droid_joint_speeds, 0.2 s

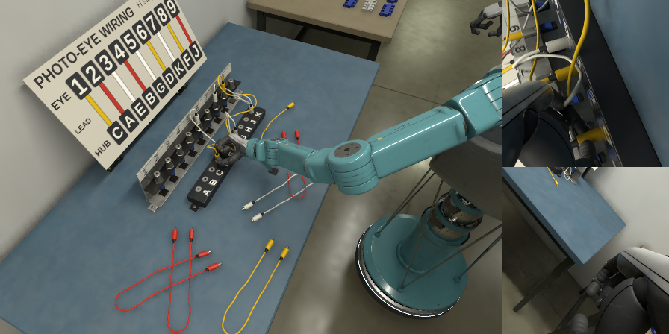R joints 51 90 -48 125 97 -52 -14, 387 -321 192, 0 0 -100, 70 72 0, 14, tips 17 26 106, 17 67 108, 6 44 74. L joints 28 75 -57 76 -25 -32 54, 476 697 49, 23 85 -47, -97 23 -4, 1, tips 16 -35 106, 18 -57 108, 7 -46 62. Torso joints 349. Base. Camera -172 931 909, 52 -29 -80, -50 -87 0

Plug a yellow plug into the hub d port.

[0.00, 0.00, 0.00, 0.00, 0.00, 0.00, 0.00, 0.85, 0.000, 0.000, 0.000, 0.000, 0.000, 0.000, 0.000, 0.000, 0.000, 0.00, 0.00, 0.00, -0.01, 0.00, 0.00, 0.00, 1.00, -0.007, 0.060, 0.041, -0.015, -0.066, 0.045, 0.000, 0.006, 0.025, 0.000, 0.000, 0.000, 0.00]
